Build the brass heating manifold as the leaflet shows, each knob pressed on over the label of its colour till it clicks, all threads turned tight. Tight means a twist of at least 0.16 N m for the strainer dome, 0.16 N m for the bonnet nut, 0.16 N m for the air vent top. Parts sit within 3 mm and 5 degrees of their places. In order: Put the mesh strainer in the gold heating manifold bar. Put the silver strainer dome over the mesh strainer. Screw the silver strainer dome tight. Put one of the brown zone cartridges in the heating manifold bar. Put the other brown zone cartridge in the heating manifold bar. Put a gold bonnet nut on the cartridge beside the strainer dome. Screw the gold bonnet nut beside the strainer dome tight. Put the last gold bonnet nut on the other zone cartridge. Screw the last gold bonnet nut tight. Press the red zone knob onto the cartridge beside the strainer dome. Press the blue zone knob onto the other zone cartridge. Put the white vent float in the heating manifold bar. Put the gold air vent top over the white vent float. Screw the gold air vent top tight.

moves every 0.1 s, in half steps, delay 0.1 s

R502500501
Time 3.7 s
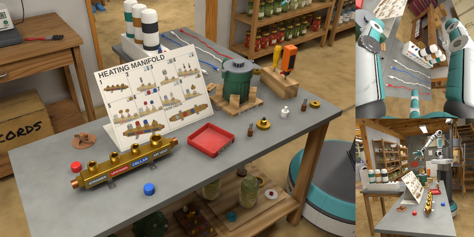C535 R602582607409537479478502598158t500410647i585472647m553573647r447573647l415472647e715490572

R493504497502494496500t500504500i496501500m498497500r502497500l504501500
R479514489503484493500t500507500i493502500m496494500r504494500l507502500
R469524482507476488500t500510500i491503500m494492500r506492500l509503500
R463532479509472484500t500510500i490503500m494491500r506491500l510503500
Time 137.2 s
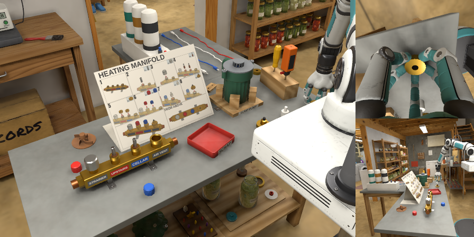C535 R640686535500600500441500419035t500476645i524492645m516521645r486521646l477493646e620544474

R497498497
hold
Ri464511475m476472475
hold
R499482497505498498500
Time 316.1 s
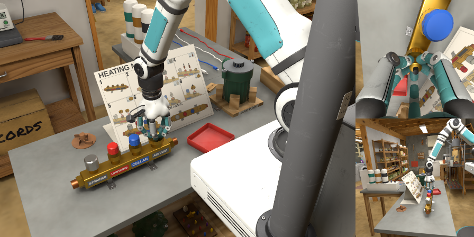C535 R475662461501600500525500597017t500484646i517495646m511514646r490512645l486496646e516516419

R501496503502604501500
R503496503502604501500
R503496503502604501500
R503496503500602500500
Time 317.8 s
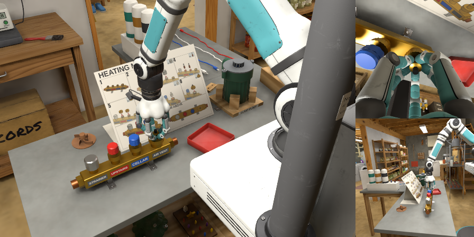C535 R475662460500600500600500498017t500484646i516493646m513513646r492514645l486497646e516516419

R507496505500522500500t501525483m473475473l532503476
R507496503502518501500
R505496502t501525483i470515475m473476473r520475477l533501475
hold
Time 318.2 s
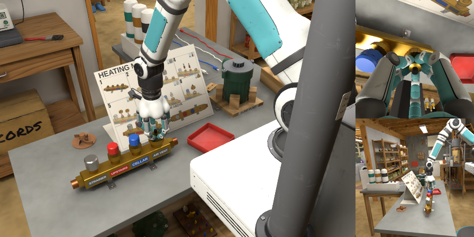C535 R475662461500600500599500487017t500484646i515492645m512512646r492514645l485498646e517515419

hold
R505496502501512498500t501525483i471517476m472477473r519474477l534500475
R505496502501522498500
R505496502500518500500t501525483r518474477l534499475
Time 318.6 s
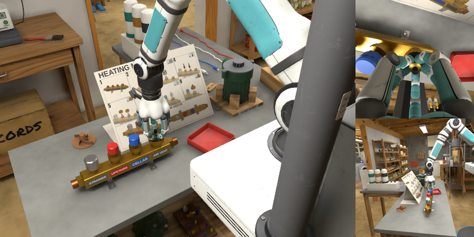C535 R475662461500600500598500479017t500484646i515492645m510514646r492514646l485497646e516516419

Rt501525483i471518475l534498475
Rt501525483m480472474
Rt501526483i471519475m481472474
R505496502500502500500t501526483r517474477
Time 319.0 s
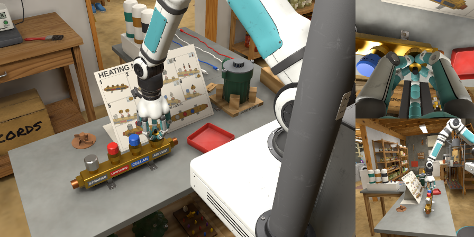C535 R475662461500600500597500476017t500484646i515493646m506516646r492514646l485497646e516516419

R505496502500512500500t501526482m482471474
R505496502500522500500
R505496502500518500500
Rt501526482i471520474m482471474r516473477l534497475
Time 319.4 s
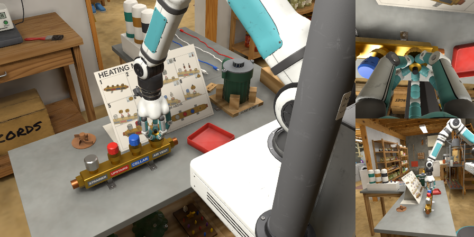C535 R475662461500600500594500466017t500484646i516493646m507515646r492514645l485497646e516516419

hold
hold
Rt500514492i483509489m490484489r509485490l518501489
Rt500501500i499500500m500499500r501500500l500501500
Rt500499500i501500500m500501500r500501500l499500500
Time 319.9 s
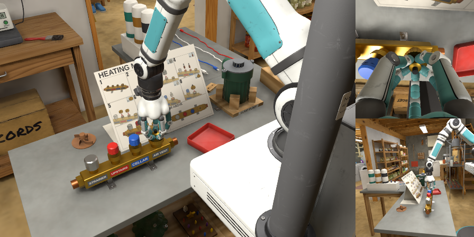C535 R475662461500600500594500466018t500483647i516492646m507516646r491514646l484497646e516515419

Rm500501500
Rt500500499i501501499m500500499r500500499l501499499
Rt500500499m501501499r500500499l501499499
Rt500496499i505499500m503503500r498503499l497497499
Rt500494499i506500501m505503501r496505500l496496499
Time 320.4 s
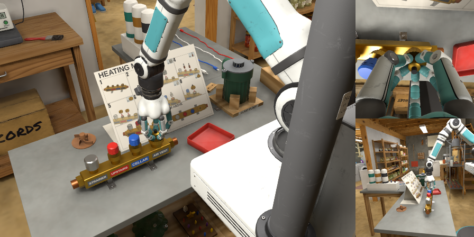C535 R475662461500600500594500465022t500480647i517492646m508517645r490516646l481497647e517515419

Rm505502501l495495499
Rt500498500r497502501l497497500
Ri501501500m502500500l499499501
hold
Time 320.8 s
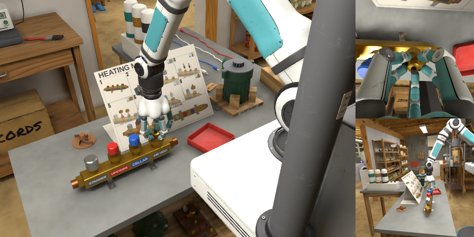C535 R475662461500600500594500465032t500475646i523492646m513519646r486520646l477492646e517515419

Rm501500500
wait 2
R503470499
R506440496t500498500i502499500m502502500r499502500l498500500
R517420486t500494500i506498500m504505500r497505500l494498500
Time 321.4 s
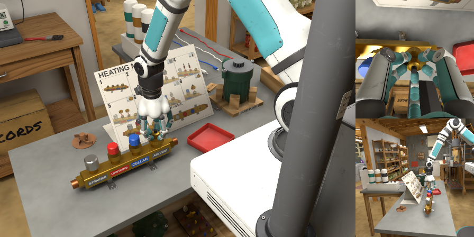C535 R475658461500600500594500465032t500476646i523493646m514519646r486520646l477492647e519512416

R527416475t500491500i509497500m506507500r495507500l491497500
R535416465504500502500t500489500i511497500m507509500r493509500l489497500
R539424460507500505500t500489500i511496500m507510500r493510500l489496500
R537440466512500512500t500489500i511496500m507510500r493510500l489496500
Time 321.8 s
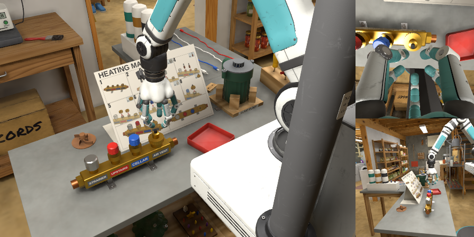C535 R481640455499600502594502465052t500465646i532490646m520527646r481527646l468490646e531500404

R529454473518500519500t500489500i512496500m507510500r493510500l489496500
R522466479523500523500t500492500r494507500l491497500
R519472482523500523500t500495500
R515478487518500519500m502502500r498502500
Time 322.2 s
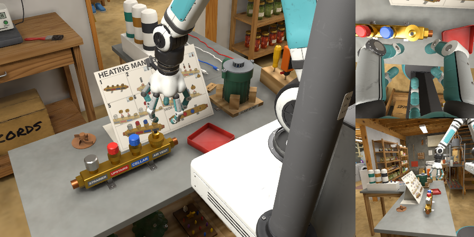C535 R486631450484597516592520467077t500453646i544486646m527537646r473537646l456485647e544493391

R513482490513500515500
R509490495508500508500
hold
R502500501
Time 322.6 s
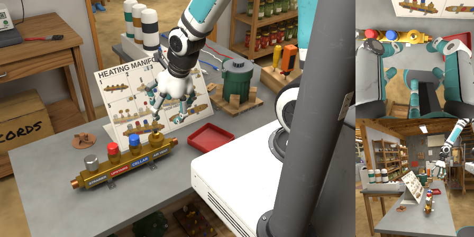C535 R488628448476594525590531469080t500452646i545485646m528538646r472538646l454485647e549491386

R502500501500500500500
hold
hold
hold
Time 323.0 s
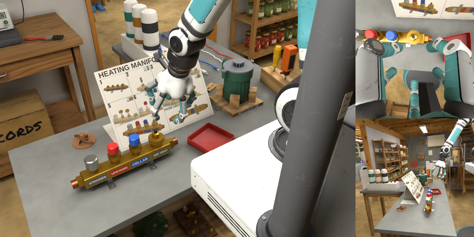C535 R488628448476594525590531469080t500452646i545485646m528538646r472538646l454485647e548491386

hold
hold
hold
hold
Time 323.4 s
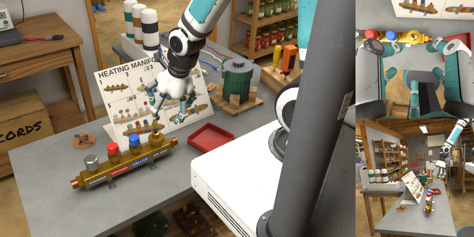C535 R488628448476594525590531469080t500452646i545485646m528538646r472538646l454485647e548491386

hold
hold
hold
hold
